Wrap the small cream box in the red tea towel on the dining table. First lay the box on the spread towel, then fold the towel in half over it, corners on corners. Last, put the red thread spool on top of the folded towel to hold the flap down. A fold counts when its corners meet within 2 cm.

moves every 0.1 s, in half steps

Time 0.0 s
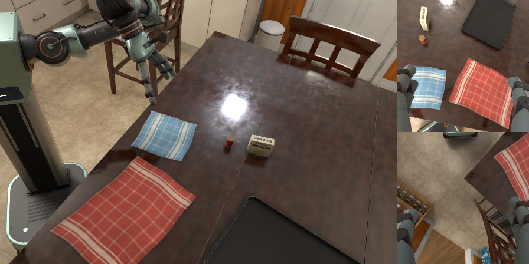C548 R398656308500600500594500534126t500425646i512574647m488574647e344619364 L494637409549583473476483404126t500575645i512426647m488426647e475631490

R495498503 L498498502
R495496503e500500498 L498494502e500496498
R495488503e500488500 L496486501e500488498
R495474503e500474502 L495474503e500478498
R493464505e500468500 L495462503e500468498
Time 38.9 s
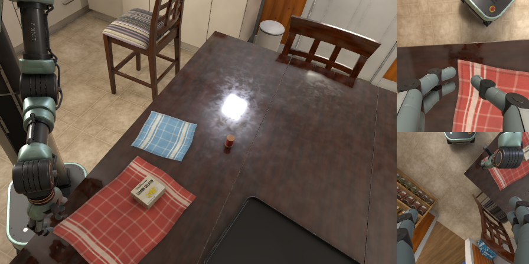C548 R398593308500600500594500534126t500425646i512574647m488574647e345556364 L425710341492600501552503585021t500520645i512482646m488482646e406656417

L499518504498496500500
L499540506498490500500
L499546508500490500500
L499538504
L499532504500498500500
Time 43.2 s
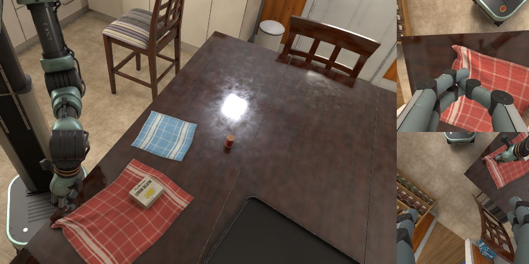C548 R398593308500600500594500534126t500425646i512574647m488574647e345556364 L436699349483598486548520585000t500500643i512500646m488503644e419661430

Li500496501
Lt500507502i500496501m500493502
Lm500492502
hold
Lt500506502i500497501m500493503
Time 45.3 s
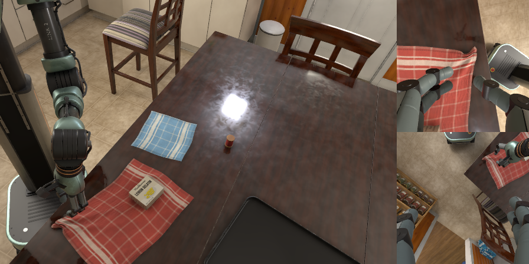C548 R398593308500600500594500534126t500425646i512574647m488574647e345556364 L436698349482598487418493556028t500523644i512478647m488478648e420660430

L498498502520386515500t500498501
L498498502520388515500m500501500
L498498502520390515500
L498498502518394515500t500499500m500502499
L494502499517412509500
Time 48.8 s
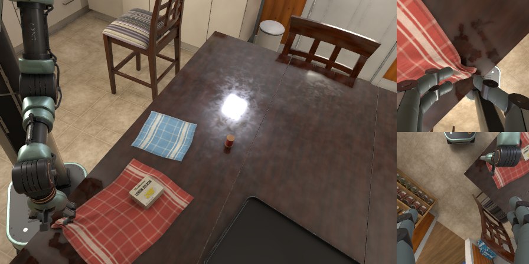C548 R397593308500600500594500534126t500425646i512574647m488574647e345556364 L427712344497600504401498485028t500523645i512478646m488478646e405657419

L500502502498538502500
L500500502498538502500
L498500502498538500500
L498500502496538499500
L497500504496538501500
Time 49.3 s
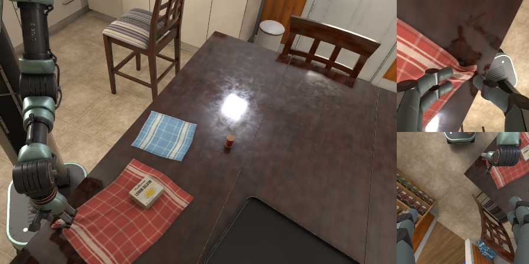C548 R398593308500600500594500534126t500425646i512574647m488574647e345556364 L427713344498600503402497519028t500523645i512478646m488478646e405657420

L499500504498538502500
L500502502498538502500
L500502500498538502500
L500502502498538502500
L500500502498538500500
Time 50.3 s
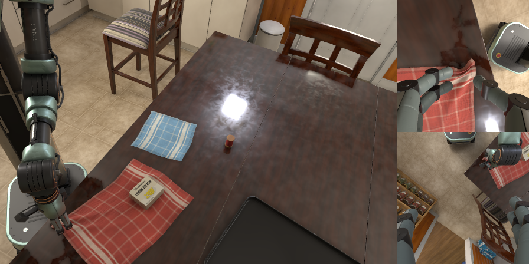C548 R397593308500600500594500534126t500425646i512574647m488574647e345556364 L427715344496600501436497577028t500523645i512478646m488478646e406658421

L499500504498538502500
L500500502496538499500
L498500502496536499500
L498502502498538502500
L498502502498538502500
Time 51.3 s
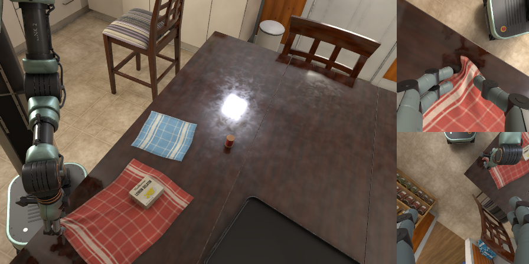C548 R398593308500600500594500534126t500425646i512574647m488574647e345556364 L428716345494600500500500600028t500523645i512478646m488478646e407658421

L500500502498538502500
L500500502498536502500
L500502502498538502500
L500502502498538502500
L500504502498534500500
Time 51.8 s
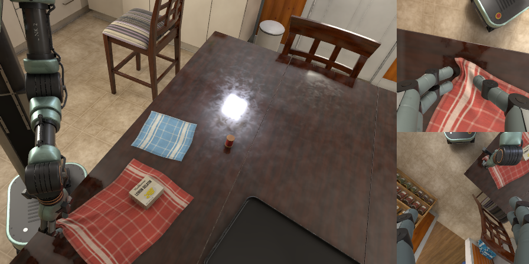C548 R398593308500600500594500534126t500425646i512574647m488574647e345556364 L428717345492600500534503594028t500523645i512478646m488478646e408658421

L498508502498528500500
L498516502498520500500
L498524502
L500522502
hold
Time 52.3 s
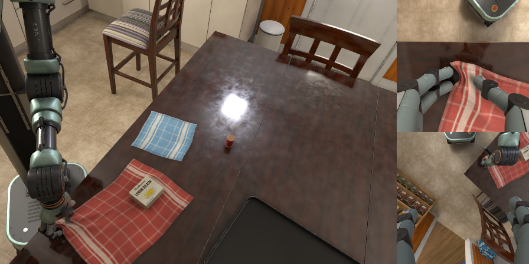C548 R397593308500600500594500534126t500425646i512574647m488574647e345556364 L428722345492600500547503588028t500523645i512478646m488478646e408658421

Lt500500501
hold
L498502502
Lt500496500i500504500m500505500
hold
Lt500496500i500504500
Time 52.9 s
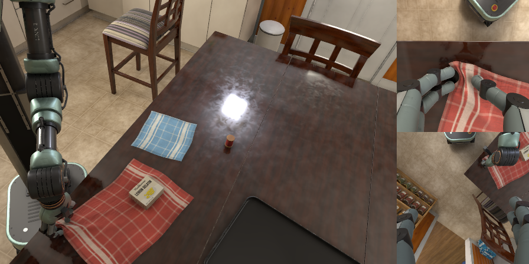C548 R397593308500600500594500534126t500425646i512574647m488574647e345556364 L428722345493600500547503588022t500520645i512481646m488482646e408658421

Lt500496500i500504500m500505500
Li500504500m500505500
Lt500496500i500504500
Li500504500m500505500
Lt500497501i500504500m500505500
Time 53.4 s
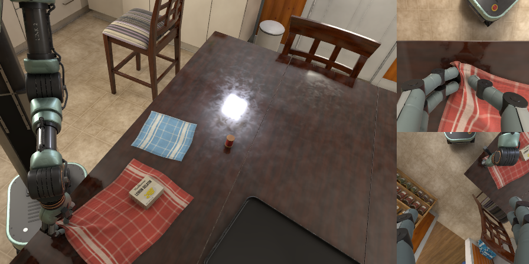C548 R397593308500600500594500534126t500425646i512574647m488574647e345556364 L428722345493600500547503588012t500515645i512486646m488487647e408658421

Lt500497501i500504500m500505500
Lt500497501i500504500m500505500
L497502504t500496500i500504500m500505500
Lt500495500i500504500m500505500
Lt500495500i500505500m500505500
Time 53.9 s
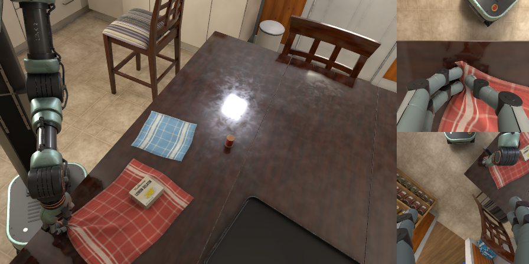C548 R397593308500600500594500534126t500425646i512574647m488574647e345556364 L428722345493600500547503588001t500510645i512492646m488494647e408658421

Lt500496500i500505500m500505500
Lt500495500i500505500m500506500
Lt500499500i500505500
Li500506499
Lt500487494i500509496m500511495
Lt500475487i500517491m500519490
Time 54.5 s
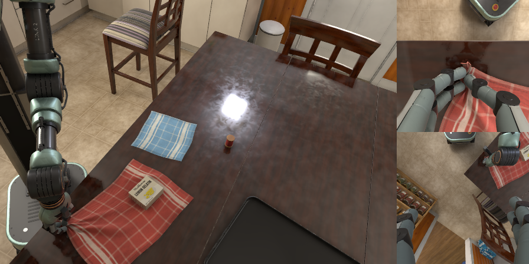C548 R397593308500600500594500534126t500425646i512574647m488574647e345556364 L428722344493600499547504588000t500510646i512497647m488497648e408658421

Lt500468479i500522486m500525484
Lt500469480
Lm500525485
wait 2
L501490506498500502500
L509464507495500505500
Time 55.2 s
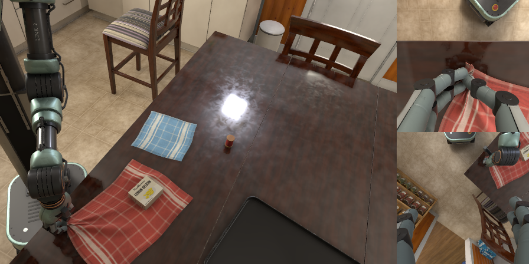C548 R397593308500600500594500534126t500425646i512574647m488574647e345556364 L428721345492600499547504588000t500508646i512499646m488497647e408658421

L521436511491502507500i500520488
L530414517487502508500
L536408528484502510500
L542412539484500510500
L537434536489500508500
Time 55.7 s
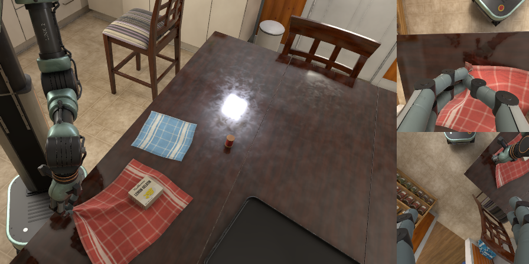C548 R397593308500600500594500534126t500425646i512574647m488574647e345556364 L436702350485598487547518586000t500508646i512499646m488497647e418661430

L519466521
hold
L496498499500502500500
hold
hold
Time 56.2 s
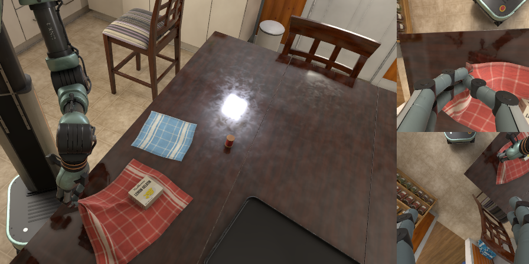C548 R397593308500600500594500534126t500425646i512574647m488574647e345556364 L439698352483597485548521585000t500508646i512499646m488497647e422661433

hold
hold
L498498502
L512486514496498501500
L537462538491500505500
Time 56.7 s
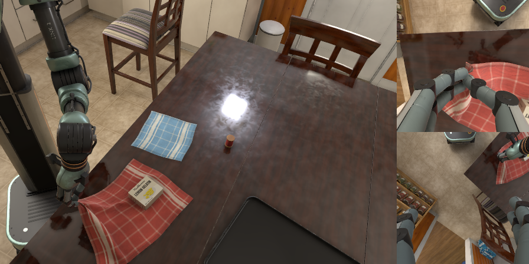C548 R398593308500600500594500534126t500425646i512574647m488574647e345556364 L439697353483597484547522585000t500508646i512499646m488497647e423661435

L557450562487502508500
L565454575484502510500
L564468581484502510500
L558480580484502510500
L553492577484502510500
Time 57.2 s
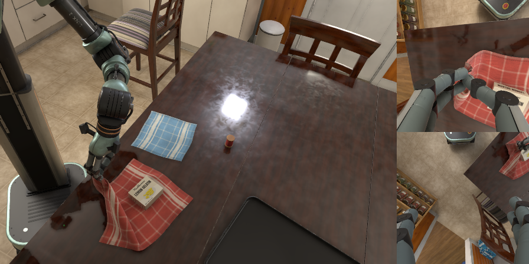C548 R398593308500600500594500534126t500425646i512574647m488574647e345556364 L455688371476593472546536581000t500508646i512499646m488497647e452651463

L549504576486500510500
L547514576486500510500
L547528578484502510500
L546540580482502509500
L543556576482500509500
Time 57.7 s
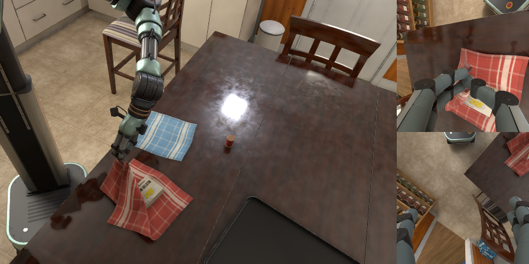C548 R397593308500600500594500534126t500425646i512574647m488574647e344556364 L467693390468586461544550575000t500508646i512499646m488497647e473615487

L536566568483500507500
L526570557485500508500
L514564543487502506500
L506556529489502506500
L501554522489500504500
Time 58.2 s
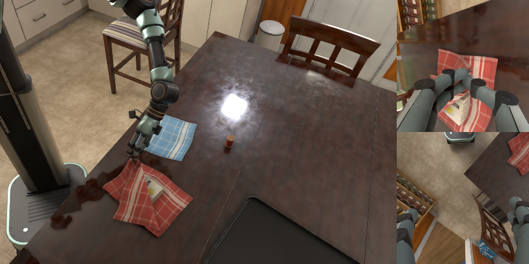C548 R398593308500600500594500534126t500425646i512574647m488574647e344556364 L474711403462578450540562567000t500508645i512499645m488497647e467621493

L500548516491500505500
L498546516493500505500
L498528510t500478487i500513492m500517490
L497510504498500500500t500494495i500498498m500501496
L498498502t500508500i500486501m500488499
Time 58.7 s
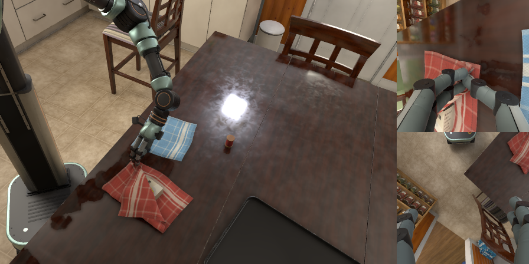C548 R398593308500600500594500534126t500425646i512574647m488574647e344556364 L474720406459574446538567564000t500508645i512498645m488497647e460632492

Lt500511501i500484502m500486500
Lt500513502i500485502m500485501
Lt500507501i500493501m500492501
Lt500502500m500498500
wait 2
L498498502
hold
L496498501
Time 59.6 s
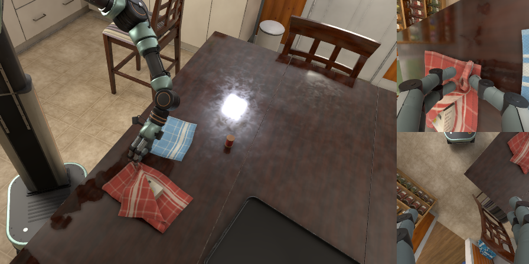C548 R398593308500600500594500534126t500425646i512574647m488574647e344556364 L474720406460574446538567564018t500518645i512483647m488483647e461632492

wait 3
L496498499
L494498497t500496500i500505500m500504500
Lt500495500m500505500
Li500505500
Lt500495500i500506500m500505500
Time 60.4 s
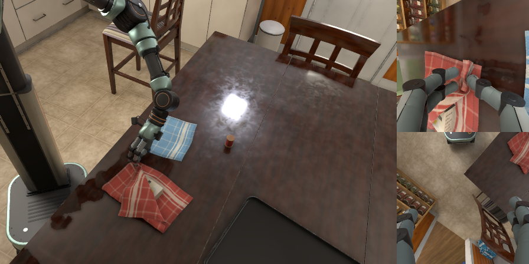C548 R398593308500600500594500534126t500425646i512574647m488574647e344556364 L473720405460574446538567564010t500514645i512487647m488487647e460632492

L498496502t500495500i500505500m500505500
Li500506500m500505500
Lt500495500i500506500m500505500
Lt500495500i500506500m500505500
Lt500495500i500506500m500505500
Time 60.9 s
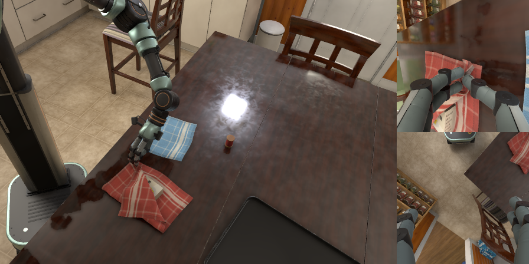C548 R398593308500600500594500534126t500425646i512574647m488574647e344556364 L473720405460574446538567564000t500507646i512494647m488493647e460632492

Lt500495500i500506499m500505500
Lt500495500m500506500
Lt500493497i500506497m500507497
Lt500481489i500515492m500516492
Lt500471481i500523487m500525486
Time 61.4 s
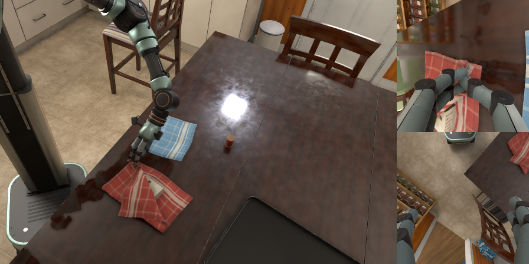C548 R398593308500600500594500534126t500425646i512574647m488574647e344556364 L473720405460574446538567564000t500503645i512499646m488498646e460632492

Lt500471480i500525486m500523487
hold
L496494499t500476483i500521487
L495476493502500498500
L492454485505500497500
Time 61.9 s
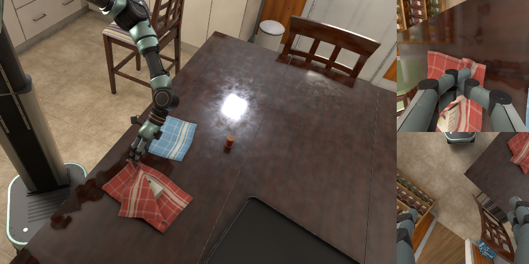C548 R398593308500600500594500534126t500425646i512574647m488574647e344556364 L473717404460575447538566564000t500498643i512503645m488502645e461631493

L488436474507500493500i500519488
L483426463509500493500
L477424452511500492500
L472428443513500492500t500507503i500493502m500494502
L467436436513500492500
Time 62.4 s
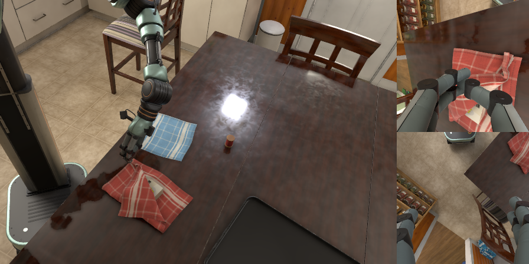C548 R398593308500600500594500534126t500425646i512574647m488574647e344556364 L469700392465582455543557570000t500500644i512501646m488500645e470618490

L464442432514500490500t500506502
L459456427514500488500
L455468424516500488500t500506502i500496501m500496501
L453484426516500490500t500506502
L452500432514500490500t500506501
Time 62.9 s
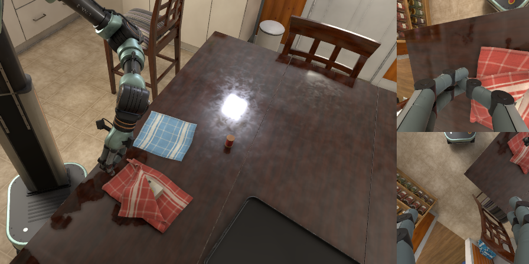C548 R398593308500600500594500534126t500425646i512574647m488574647e344556364 L459692373473590466547543577000t500500643i512499645m488499645e459643474

L453514440511500492500
L455522449509500493500t500505501
L462524460507500493500t500504501i500496501m500497501
L468520469507500495500
L480512485t500504501m500496501
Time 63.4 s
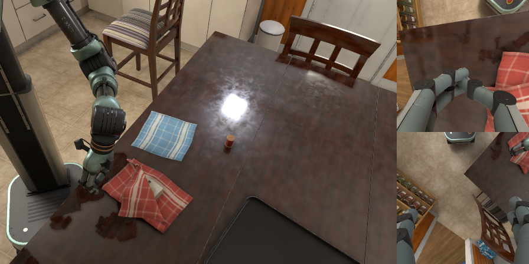C548 R397593308500600500594500534126t500425646i512574647m488574647e345556364 L449698361477594473549535580000t500501642i512500645m488499645e439659453

Li500495502
Lt500505501m500495502
L500498502i500494502
L498498502500494500500t500506501
L498496500507470507500t500510502i500489503m500490503
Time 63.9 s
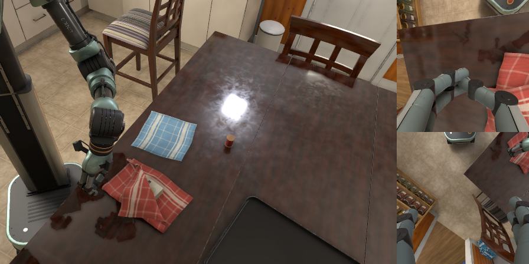C548 R398593308500600500594500534126t500425646i512574647m488574647e345556364 L449698361478594473546535582000t500502641i512500644m488499645e438659452

L496496501514442516500t500518503i500482504m500482504
L498496502521416523500t500523503i500476504m500477503
L498498502524402528500i500483501m500484501
L498498502524396530500t500508501i500492500m500492500
L498498502524394530500t500501501m500498500
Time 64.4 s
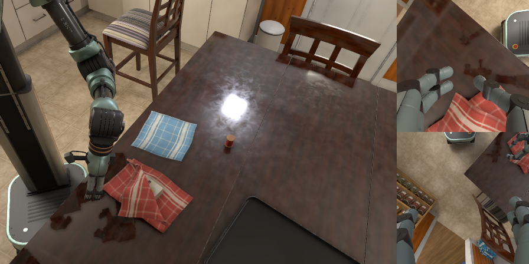C548 R398593308500600500594500534126t500425646i512574647m488574647e345556364 L449698361478594473465518592029t500524644i512478648m488478648e438659451

L498498502524400528500i500501500
L500498502523410524500t500498500m500501499
L510504500521434511500t500498500i500502499m500502499
L523510497518458499500
L529514496518472491500
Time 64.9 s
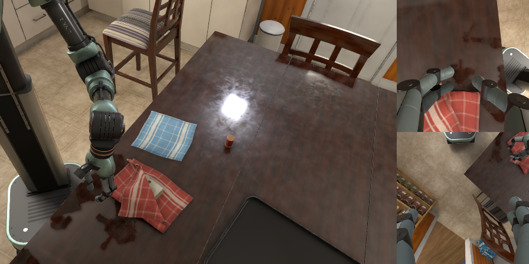C548 R398593308500600500594500534126t500425646i512574647m488574647e345556364 L453700361483596478417498556025t500522645i512480647m488479647e437659449

L531514497518476489500t500499501m500501500
L531514497518476489500
L531514497518476489500t500499501i500501500m500501500
L531514497518476489500m500501500
L531514497518476489500t500499500
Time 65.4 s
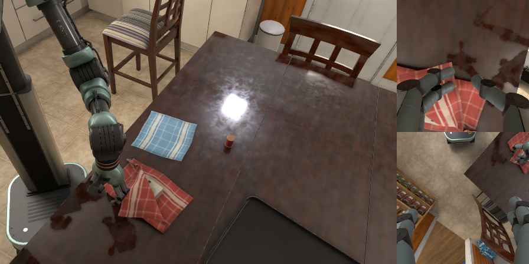C548 R398593308500600500594500534126t500425646i512574647m488574647e345556364 L462704360495600492407499537023t500521646i512481647m488480647e435658439

L533514495518476489500
L531516495516478488500
L531514497516478488500
L527512498516478488500
L516506499511486492500
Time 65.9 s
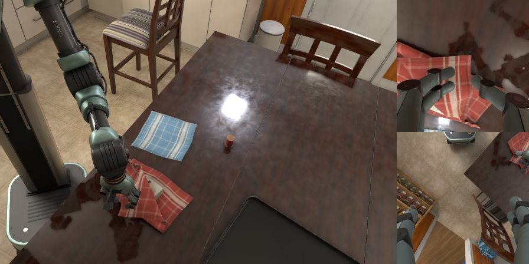C548 R398593308500600500594500534126t500425646i512574647m488574647e345556364 L471709359505600507402503518023t500520646i512481647m488481647e435655429

hold
hold
hold
L500522498
L503544494
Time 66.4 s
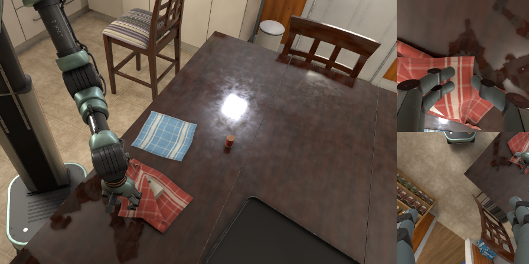C548 R398592308500600500594500534126t500425646i512574647m488574647e345556364 L471712359505600508402504517023t500520646i512481647m488481647e434655427

L501550494
L501542496
L498536498
L498528502
L497514504
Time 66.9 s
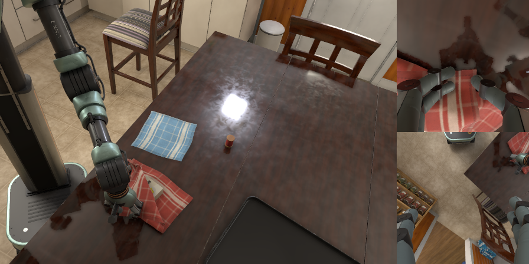C548 R398593308500600500594500534126t500425646i512574647m488574647e345556364 L472722358505600508402504517022t500520645i512481647m488481647e433654424

hold
hold
hold
Lt500497500i500504500m500505500
Lt500496500i500505500
Li500505500m500505500
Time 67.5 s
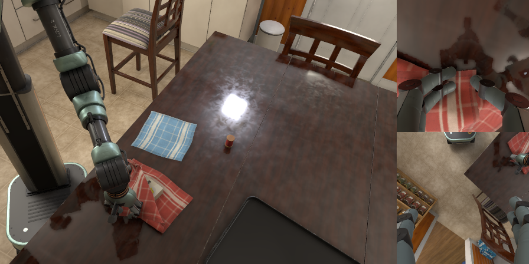C548 R397593308500600500594500534126t500425646i512574647m488574647e345556364 L472722358505600508402504517018t500518645i512483647m488484647e434654424

Lt500496500i500505500m500506500
Lt500496500i500505500m500505500
Lt500496500i500505500m500506500
Lt500496500i500505500m500506500
L497502504t500496500i500505500m500506500
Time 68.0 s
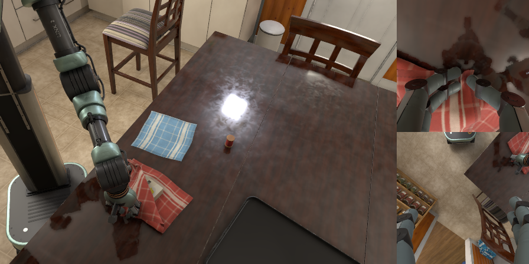C548 R397593308500600500594500534126t500425646i512574647m488574647e345556364 L472722358505600507402504517006t500513645i512490646m488491647e433654424

Lt500496500i500505500m500506499
Lt500496500i500505500m500506499
Lt500496500i500505500m500506499
L497502504t500496500i500504500m500504500
Lt500495500i500505500m500503500
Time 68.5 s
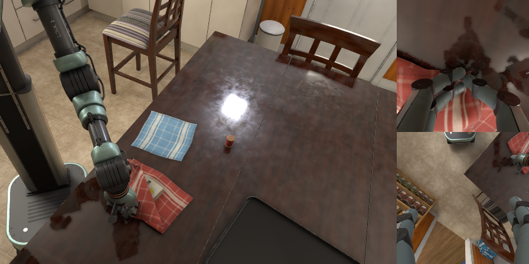C548 R397593308500600500594500534126t500425646i512574647m488574647e345556364 L472722358506600507402504517000t500509646i512496647m488498647e433654424

Lt500495500
Lt500494500
Lt500493499
Lt500492496i500507497m500507497
Lt500481489i500516492m500516492
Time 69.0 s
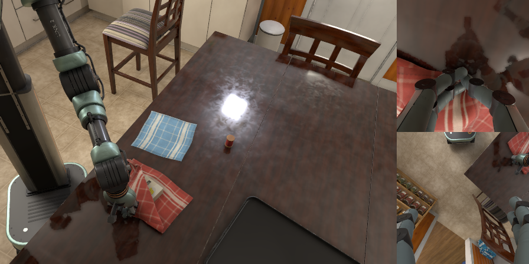C548 R397593308500600500594500534126t500425646i512574647m488574647e345556364 L472722358505600507402504517000t500505646i512499647m488498647e433654424

Lt500472482i500523487m500523487
Lt500472481i500522487m500524486
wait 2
Lt500476483
hold
L497498504498498500500
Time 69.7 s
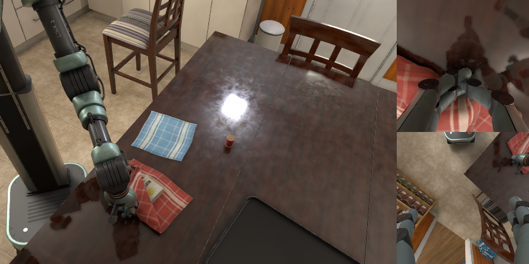C548 R398593308500600500594500534126t500425646i512574647m488574647e345556364 L472722358506600508402504517000t500501644i512504645m488502646e433654424

L501480506494490499500
L505460509490480498500
L515442510486472498500
L521438511484468500500m500516489
L530438513484468500500
